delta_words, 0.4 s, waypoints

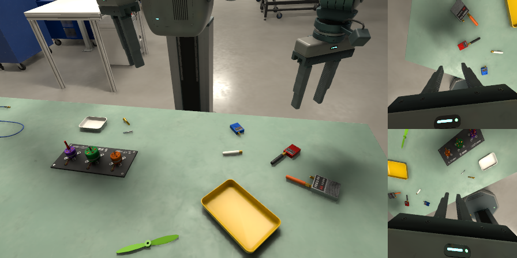R -167 254 595, 13 99 -6, -62 13 77, 24. L 282 355 526, 0 100 2, -95 0 -30, 58. Camera 481, -3 64 77, 100 5 0

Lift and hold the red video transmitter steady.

R right 28 down 10 near 10 tipaway 2 cw 26 tipright 8 L left 28 down 77 near 78 tipnear 1 ccw 20
